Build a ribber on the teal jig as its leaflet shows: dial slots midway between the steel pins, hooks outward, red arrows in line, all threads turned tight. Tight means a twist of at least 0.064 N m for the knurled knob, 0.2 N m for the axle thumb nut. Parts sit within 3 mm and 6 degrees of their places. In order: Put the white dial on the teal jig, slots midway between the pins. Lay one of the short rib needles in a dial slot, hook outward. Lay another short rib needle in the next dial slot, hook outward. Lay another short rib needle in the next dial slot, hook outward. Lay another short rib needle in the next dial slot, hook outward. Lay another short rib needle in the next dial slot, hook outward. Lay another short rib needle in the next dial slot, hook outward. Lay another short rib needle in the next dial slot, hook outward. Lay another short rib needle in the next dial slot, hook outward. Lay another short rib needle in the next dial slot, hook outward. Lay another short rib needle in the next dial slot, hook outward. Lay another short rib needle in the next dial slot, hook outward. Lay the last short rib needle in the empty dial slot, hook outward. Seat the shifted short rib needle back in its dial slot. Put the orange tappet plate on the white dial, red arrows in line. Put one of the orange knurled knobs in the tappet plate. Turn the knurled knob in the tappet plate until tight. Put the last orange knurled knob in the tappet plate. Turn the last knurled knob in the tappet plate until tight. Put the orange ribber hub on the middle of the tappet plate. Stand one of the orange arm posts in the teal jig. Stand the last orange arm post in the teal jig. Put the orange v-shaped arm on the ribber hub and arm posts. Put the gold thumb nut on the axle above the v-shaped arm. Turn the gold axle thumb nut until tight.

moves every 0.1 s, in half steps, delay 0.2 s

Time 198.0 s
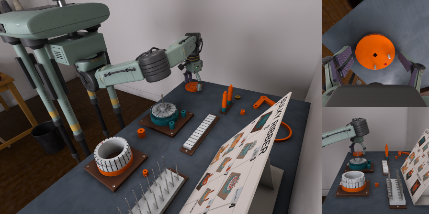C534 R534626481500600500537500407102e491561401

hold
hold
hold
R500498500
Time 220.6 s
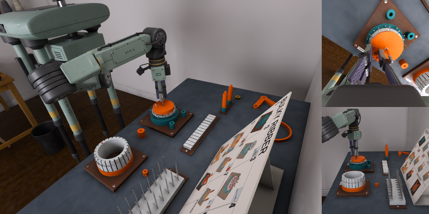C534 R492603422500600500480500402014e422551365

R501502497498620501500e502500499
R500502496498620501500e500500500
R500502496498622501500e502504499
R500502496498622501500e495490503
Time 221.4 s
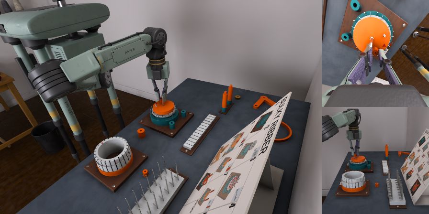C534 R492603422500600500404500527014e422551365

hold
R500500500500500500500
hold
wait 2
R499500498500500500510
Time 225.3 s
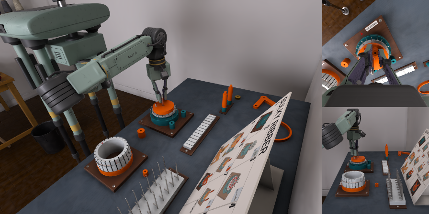C534 R492603422500600500599500513014e423553364

R500500500500620500500e496494502
R498500501500620500500e498496501
R497502499500622500500e502504499
R500502500500620500500e500502500
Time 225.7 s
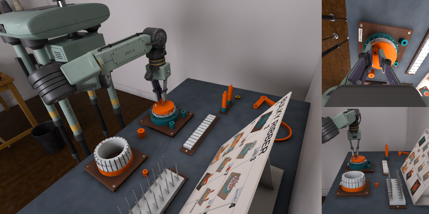C534 R492603422500600500574500433014e422551365

R500502500500622500500e503502501
R500502500500620500500e504504500
R499502498500622500500e505508497
R501502497500620500500e502502499
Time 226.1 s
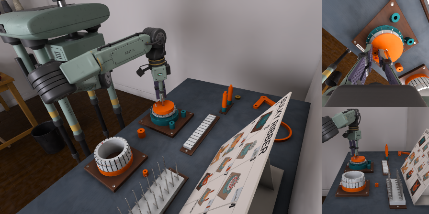C534 R492603422501600500496500400014e422552365

R501502497500624500500e499496503
R501502497498624501500e500498500
R501502497498620501500e502502499
R500502496500620500500e496496502
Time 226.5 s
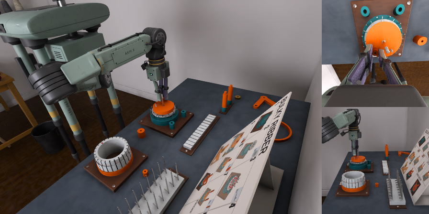C534 R492603422500600500420500440014e423552365

R500502496500622500500e495494503
R500502496498592501500e498496501
R500502496498542501500
hold
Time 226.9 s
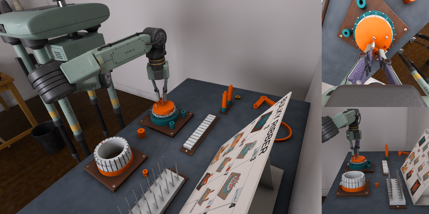C534 R492603422500600501402500520014e422551365

hold
R500500500500500500500
hold
hold
hold
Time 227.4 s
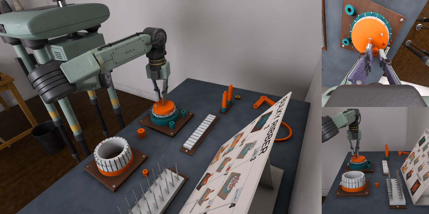C534 R492603422500600501405500530014e422551365

R499500498500500500510
R499500498500500500505
hold
hold
R501500502500494500500
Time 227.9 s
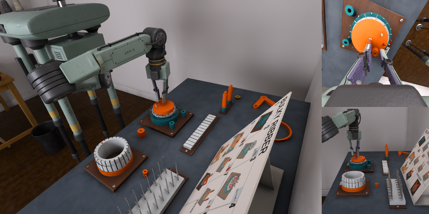C534 R492603422500600501405500530019e422551365

R502498499498456501500
R501498497498410501500
R501498497500386500500e527558482
R499500498500378500500e514532491
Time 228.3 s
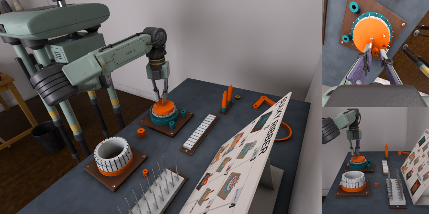C534 R492603422500600500400500499019e425556363

R500500500500378500500e502504499
R501500502500380500500e503500501
R500500500500378500500e503502501
R500500500500380500500e498496501
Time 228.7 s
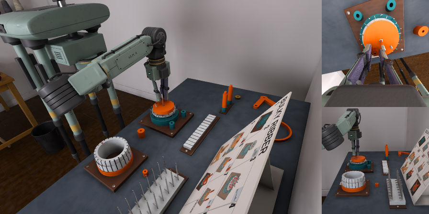C534 R492603422500600500437500422019e426560362

R500500500500378500500e498496501
R500500500500380500500e503502501
R500500500500378500500e502506499
R502500499500380500500e504508498
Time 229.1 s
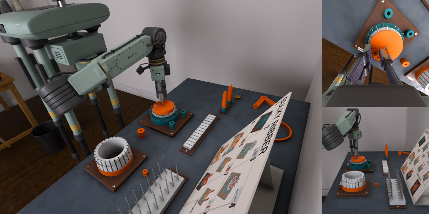C534 R492603422500600500519500402019e426560362

R500500500500378500500e503502501
R500500500500380500500e499494503
R500500500500378500500e498496501
R500500500500380500500e502504499
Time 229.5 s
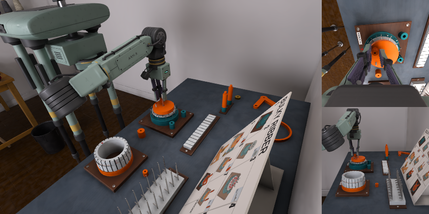C534 R492603422500600500588500452019e426561362

R500502500500378500500e501498502
R500504500500384500488e500500500
R500504500500424500500e500500500
R500502500500470500500
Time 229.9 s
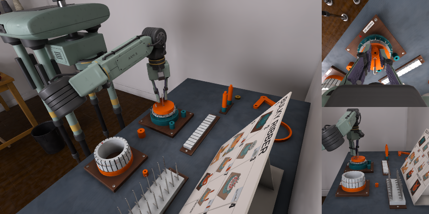C534 R492603422500600500593500536018e426561362

hold
hold
hold
R500500500500506500500
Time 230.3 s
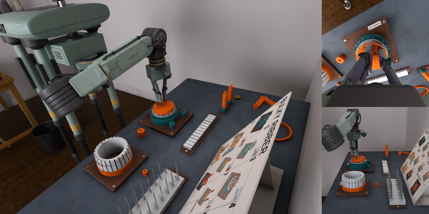C534 R492604422500600500588500548014e427561362

R500500500500544500500
R500500500500590500500e474448515
R497500499498614501500e473444518
R497500499500620500500e484466512
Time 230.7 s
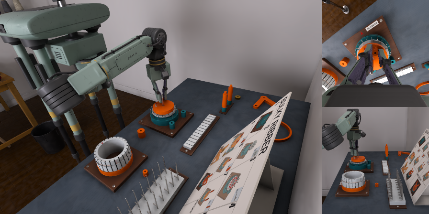C534 R492604422500600501598500518014e424556363

R500500500500622500500e496494502
R500500500500620500500e502502499
R500502500500622500500e499496503
R500502500500620500500e498498501
